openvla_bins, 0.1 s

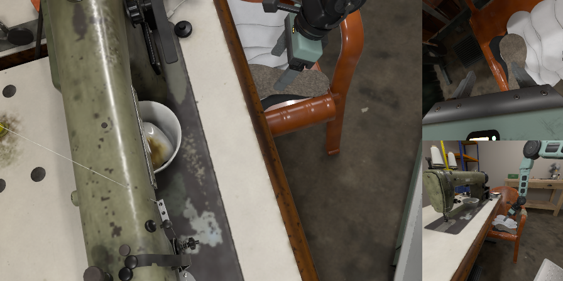R 137 -148 963, -34 48 81, 2 -86 51, 79. Camera 1455, -14 -36 -92

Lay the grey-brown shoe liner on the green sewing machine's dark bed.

129 126 143 137 135 128 183
